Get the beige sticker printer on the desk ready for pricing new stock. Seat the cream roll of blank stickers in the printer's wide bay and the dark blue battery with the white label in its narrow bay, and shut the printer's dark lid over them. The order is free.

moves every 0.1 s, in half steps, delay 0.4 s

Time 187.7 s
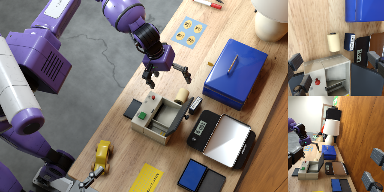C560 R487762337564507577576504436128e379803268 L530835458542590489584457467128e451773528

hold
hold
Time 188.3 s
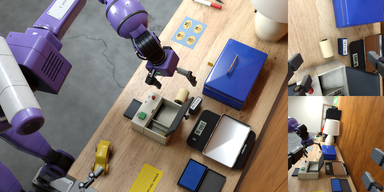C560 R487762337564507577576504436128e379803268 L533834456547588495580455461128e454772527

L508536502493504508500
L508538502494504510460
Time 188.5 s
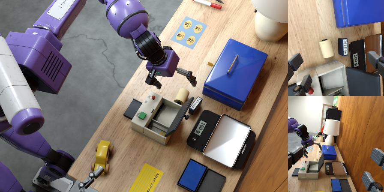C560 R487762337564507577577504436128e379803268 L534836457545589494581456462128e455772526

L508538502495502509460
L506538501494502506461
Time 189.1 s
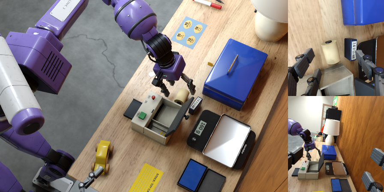C560 R487762337564507577576504436128e379803268 L537849457535592486584462461085e458772524

L499516502
hold
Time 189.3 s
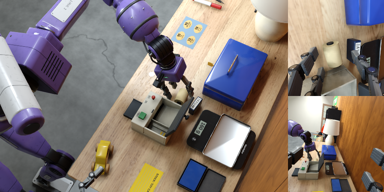C560 R487762337564507577576504436128e379803268 L537853457534593484584462461054e459771523

hold
L501498498500500500460
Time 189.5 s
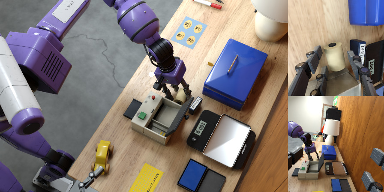C560 R487762337564507577576504436128e379803268 L537857457534593485584463462053e460771523

L501500498500500500460
L500500500500500500460
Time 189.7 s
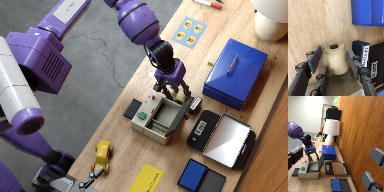C560 R487762337564507577576504436128e379803268 L537859458534593485584463462053e460771523

hold
hold
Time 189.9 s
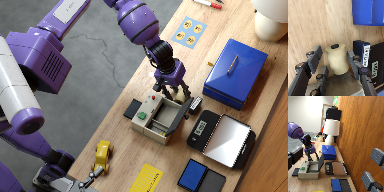C560 R487762337564507577576504436128e379803268 L537859458534593485584463462053e460771523

L500500500500500500460
L500500500500500500490
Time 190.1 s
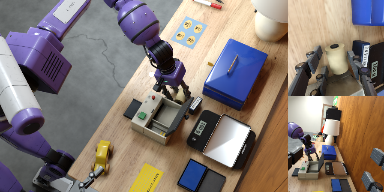C560 R487762337564507577577504436128e379803268 L537859457534593485584463462053e460771523

L500500500500500500490
L500500500500500500490
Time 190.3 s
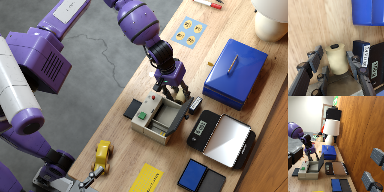C560 R487762337564507577577504436128e379803268 L537859457534593485584463462041e460771523

hold
hold
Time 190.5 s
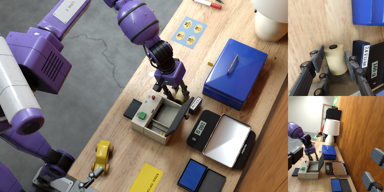C560 R487762337564507577577504436128e379803268 L537859457534593485584463462040e460771523

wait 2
L500478500
L502454501
L501434505503502502500
L502420508508502502500
L501410503512500502500e502488497
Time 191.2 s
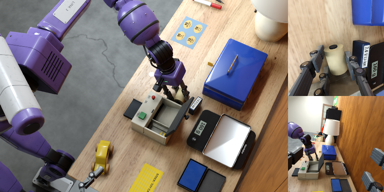C560 R487763337564507577577504436128e379803268 L537857457534593485584462462040e459771523

L493410492517500503500
L476424470515502506500
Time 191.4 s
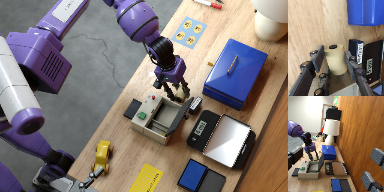C560 R487762337564507577577504436128e379803268 L537849458534593485584463461040e458772524

L463442447511504513500
L455476433508506523500
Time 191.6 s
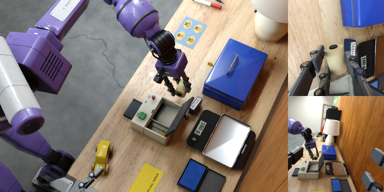C560 R487762337564507577577504436128e379803268 L537839459533594489584465459040e457772524

L451508428505506532500
L456528436505504532500
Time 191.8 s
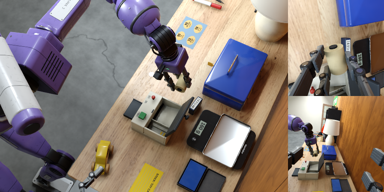C560 R487762337564507577577504436128e379803268 L535831456531595494585469457040e460770523

L463534447505504528500
L474530465503502520500
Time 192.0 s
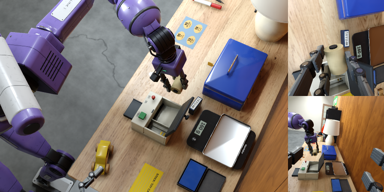C560 R487762337564507577577504436128e379803268 L530827449523597496586478454040e465767519

L484522479502502513500
L493510492
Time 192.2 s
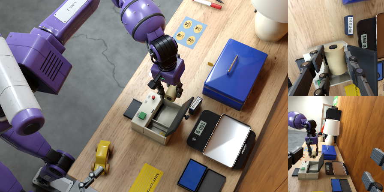C560 R487762337564507577576504436128e379803268 L525830441511599498587490452040e471764513

hold
L500500500
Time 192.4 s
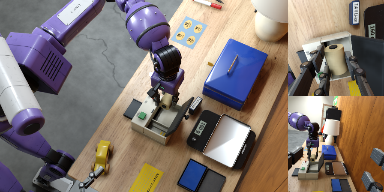C560 R487763336564507577576504436128e379803268 L522834437503600500587498451040e475762508

hold
L500504500
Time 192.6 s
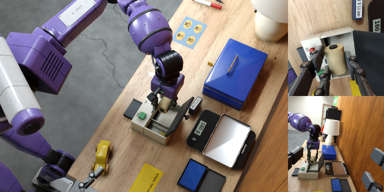C560 R487762336564507577576504436128e379803268 L521835436500600500587500451040e476761506

L503520499
L505536496
L507544495
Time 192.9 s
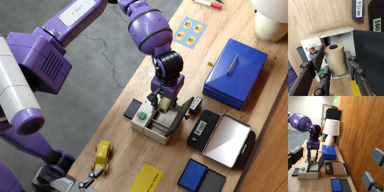C560 R487762337564507577576504436128e379803268 L521835436500600500587500451040e476762507

L506544497
L503538499
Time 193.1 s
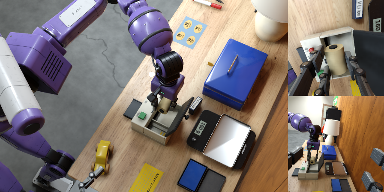C560 R487762337564507577576504436128e379803268 L521837436500600500587500451040e477761506

L500530500
L501524498
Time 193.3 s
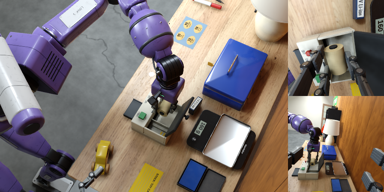C560 R487762337564507577576504436128e379803268 L522842435500600500587500451040e478761504

L500520500
L500510500
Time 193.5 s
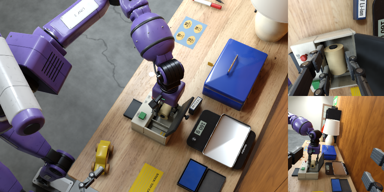C560 R487762337564507577576504436128e379803268 L522847435500600500587500451040e479761503

L500502500500500500510
L500500500500500500505
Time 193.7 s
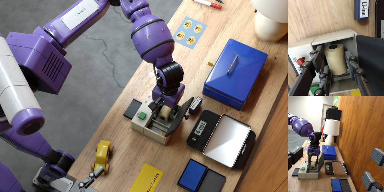C560 R487762337564507577576504436128e379803268 L522849435500600500587500451040e479761503

hold
hold
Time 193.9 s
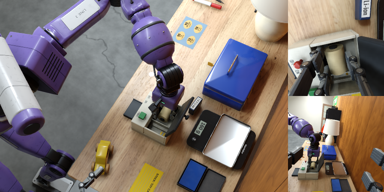C560 R487762337564507577576504436128e379803268 L522851435500600500587500451040e480761502

hold
hold
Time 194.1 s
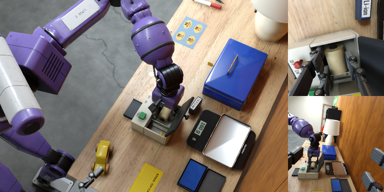C560 R487762337564507577576504436128e379803268 L522851435500600500587500451040e480761502

hold
hold
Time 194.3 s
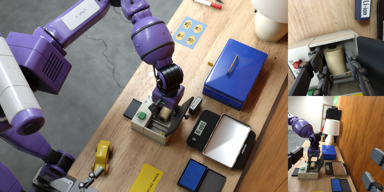C560 R487762336564507577576504436128e379803268 L522851435500600500587500451048e480761502

hold
hold
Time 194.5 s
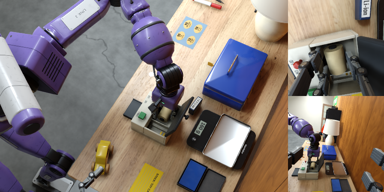C560 R487762337564507577577504436128e379803268 L522851435500600500587500451045e480761502

L500488500
L499474502
L497462501
L497456501
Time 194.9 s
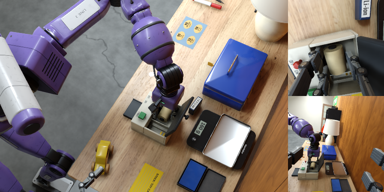C560 R487762337564507577577504436128e379803268 L522851435500600500587500451045e480761502

L502446501500500496500
L505438503499502486500
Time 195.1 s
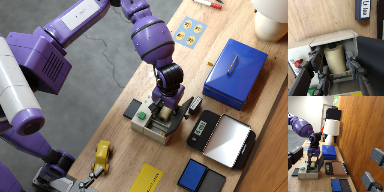C560 R487762337564507577577504436128e379803268 L522848435500600500587500451046e479761503

L509440508500504472500
L516446516499506461511
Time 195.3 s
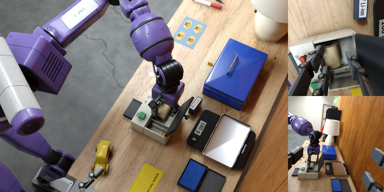C560 R487762337564507577577504436128e379803268 L522843435500600500587500451046e478761505

L528448528500508459500e458518545
L540448539502508460500e458518541
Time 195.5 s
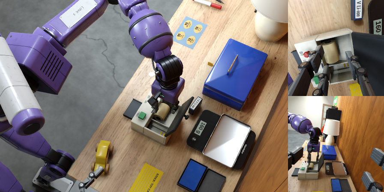C560 R487763336564507577577504436128e379803268 L522836436506600499587495450046e476762507

L541456542503508463500e459518536
L536466534504508465500e463520532
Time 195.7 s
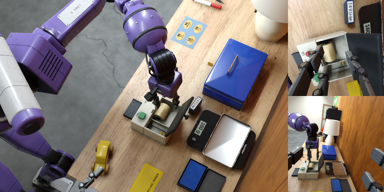C560 R487762336564507577577504436128e379803268 L524830437521598499584482448046e472764512

L525478526504506472500
L515486513502504480500
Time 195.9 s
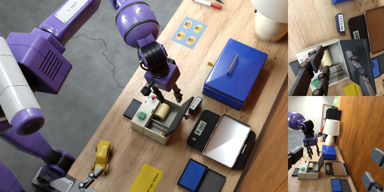C560 R487762337564507577577504436128e379803268 L528824442536593499578470445056e467766517

L506494506
hold
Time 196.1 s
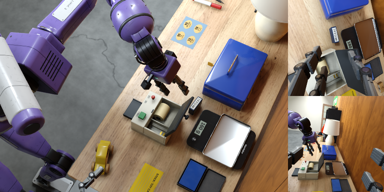C560 R487762337564507577577504436128e379803268 L532820446548588498571460443057e463768520

hold
hold
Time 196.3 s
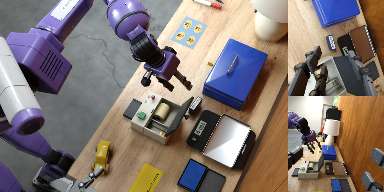C560 R487762337564507577577504436128e379803268 L534818447555584498567455441057e460770522

L514518499499500513481
L530536501498502529500
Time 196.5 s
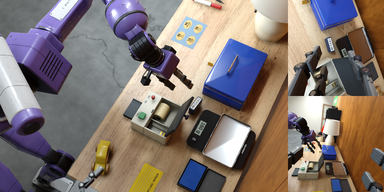C560 R487762337564507577577504436128e379803268 L534818448555583498567455441057e460770523

L541552500496502539500
L547564499494502547500
L546572501493502549500
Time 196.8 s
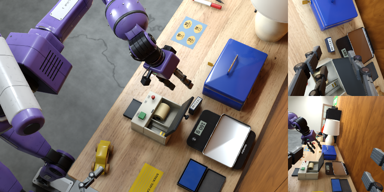C560 R487762337564507577577504436128e379803268 L535818448554584498567455441057e461769521

L541572500494502547500
L535568499495502541500
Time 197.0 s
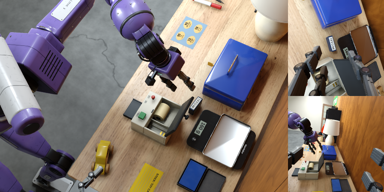C560 R487762337564507576576504436128e379803268 L539823448542591497572464441050e466767517

L528562500496500532500
L516552500496500519500
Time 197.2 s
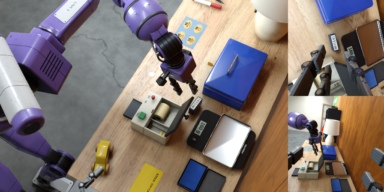C560 R487762337564507576576504436128e379803268 L544831447524597494578477441038e473763510

L506544501499500506500
L501538503
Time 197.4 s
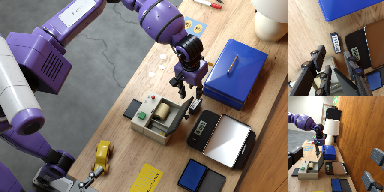C560 R487762337564507576576504436128e379803268 L548839447506600492580491441038e481761500

L500532500500500500462
L500520500
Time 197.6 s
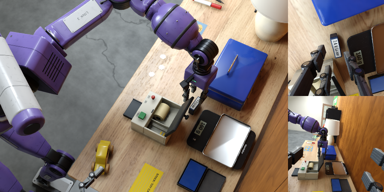C560 R487763336564507576576504436128e379803268 L551846447494599490581499441038e486761494

hold
hold
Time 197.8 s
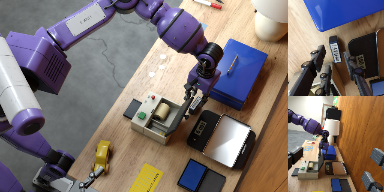C560 R487762337564507576576504436128e379803268 L551851448493599490580500441038e487761492

hold
hold
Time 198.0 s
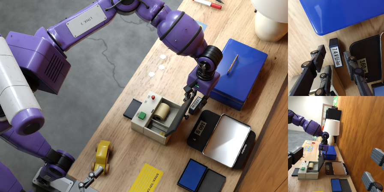C560 R487762337564507577576504436128e379803268 L551854447492599490580500440038e487762491

hold
hold
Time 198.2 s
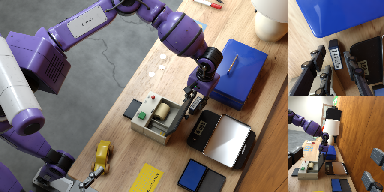C560 R487762337564507577576504436128e379803268 L552854447493599490580500441036e487762491

hold
hold
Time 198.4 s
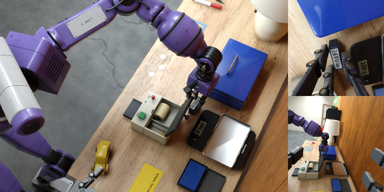C560 R487762337564507577577504436128e379803268 L551854448493599490580500441022e487762491

L499478502501498498500
L498452508500494496500
L492438523500482488500
L484436537502472480500
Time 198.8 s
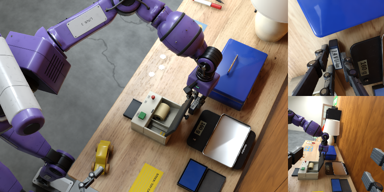C560 R487762337564507577577504436128e379803268 L551854448493599490580500441021e487762491

L478440538500466475500
L478448531501464470500e436526576
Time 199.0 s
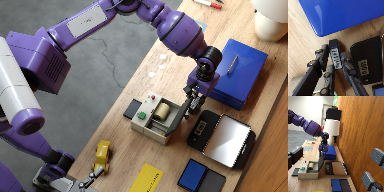C560 R487763336564507577577504436128e379803268 L551851448494599490581499442021e485761494

L474454522501462470500
L468456516499462474500
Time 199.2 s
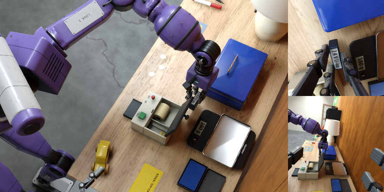C560 R487763336564507577577504436128e379803268 L550844451501600491586495449021e479761503

L461460508494460478500
L454464499493456484500
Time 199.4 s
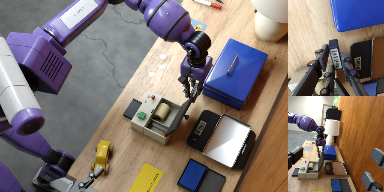C560 R487762337564507577577504436128e379803268 L548837455513599492591485461021e471765512

L450470487490454494500
L449476476486456504500
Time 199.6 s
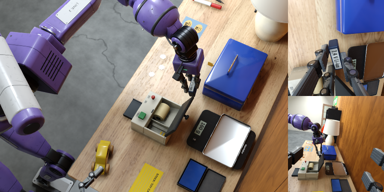C560 R487762336564507577577504436128e379803268 L544832457526597495593474475021e465768519

L447484468484458512500
L447492460481458517500e509488492
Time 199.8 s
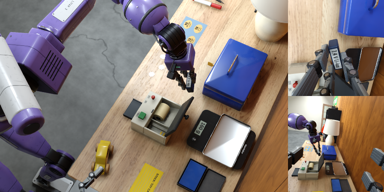C560 R487762337564507577577504436128e379803268 L540828458534594497593466491021e461770522

L450498455478458518500
L451502449478458515500
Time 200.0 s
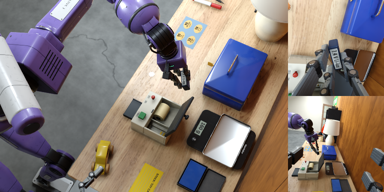C560 R487762337564507577577504436128e379803268 L534824456536593499593464509021e460771523

L454506444477458512500
L458512441476460514500
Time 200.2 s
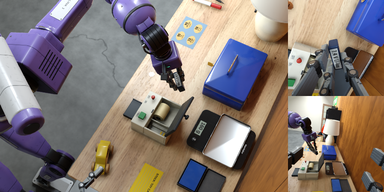C560 R487762337564507577577504436128e379803268 L528823453532595498592469526021e460770522

L464518438478460515500
L469520437479460513500
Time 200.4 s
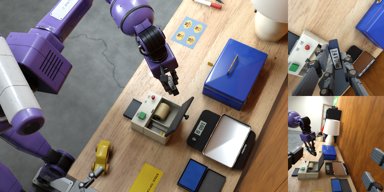C560 R487762337564507577577504436128e379803268 L522823448527596495587478543021e461769522

L475522439480460511500
L482520446483464509500
